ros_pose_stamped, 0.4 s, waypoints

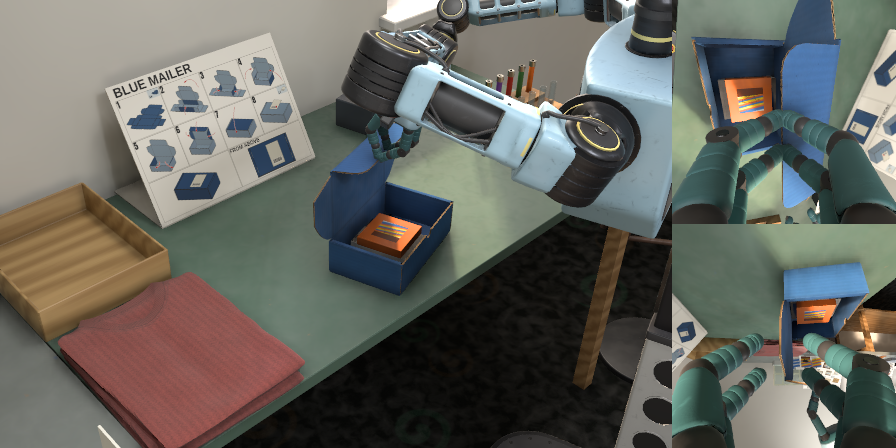R 522 -212 1005, 5 73 -68, -100 9 1, 34, tips 19 -25 131, 19 25 131, -19 25 131, -19 -25 131. L 461 19 1041, 34 1 -94, 94 1 34, 0, tips 19 3 129, 19 -5 130, -19 -5 130, -19 3 130. Base. Camera -128 1197 1807, 41 -70 -58, -86 -51 0
right_pose: {position: {x: 0.5222, y: -0.2119, z: 1.0053}, orientation: {x: -0.619, y: 0.678, z: 0.273, w: 0.289}}
right_gripper: {position: 0.0341}
right_thumb: {thumb_x: 0.0187, thumb_y: -0.0254, thumb_z: 0.1310}
right_index: {index_x: 0.0186, index_y: 0.0249, index_z: 0.1308}
right_middle: {middle_x: -0.0186, middle_y: 0.0250, middle_z: 0.1307}
right_ring: {ring_x: -0.0186, ring_y: -0.0252, ring_z: 0.1308}
left_pose: {position: {x: 0.4611, y: 0.0189, z: 1.0405}, orientation: {x: 0.693, y: 0.700, z: 0.124, w: 0.122}}
left_gripper: {position: 0.0000}
left_thumb: {thumb_x: 0.0185, thumb_y: 0.0031, thumb_z: 0.1294}
left_index: {index_x: 0.0186, index_y: -0.0050, index_z: 0.1300}
left_middle: {middle_x: -0.0186, middle_y: -0.0045, middle_z: 0.1299}
left_ring: {ring_x: -0.0186, ring_y: 0.0031, ring_z: 0.1296}
base: {forward: 0.0000, left: 0.0000, turn_left: 0.000}

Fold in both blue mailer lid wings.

right_pose: {position: {x: 0.5195, y: -0.2117, z: 1.0071}, orientation: {x: -0.619, y: 0.677, z: 0.272, w: 0.290}}
right_gripper: {position: 0.0343}
right_thumb: {thumb_x: 0.0186, thumb_y: -0.0250, thumb_z: 0.1313}
right_index: {index_x: 0.0186, index_y: 0.0253, index_z: 0.1309}
right_middle: {middle_x: -0.0186, middle_y: 0.0254, middle_z: 0.1307}
right_ring: {ring_x: -0.0186, ring_y: -0.0253, ring_z: 0.1307}
left_pose: {position: {x: 0.4722, y: 0.0197, z: 0.9859}, orientation: {x: 0.696, y: 0.697, z: 0.124, w: 0.121}}
left_thumb: {thumb_x: 0.0185, thumb_y: -0.0013, thumb_z: 0.1278}
left_index: {index_x: 0.0186, index_y: 0.0032, index_z: 0.1264}
left_middle: {middle_x: -0.0186, middle_y: 0.0033, middle_z: 0.1265}
left_ring: {ring_x: -0.0186, ring_y: -0.0041, ring_z: 0.1261}
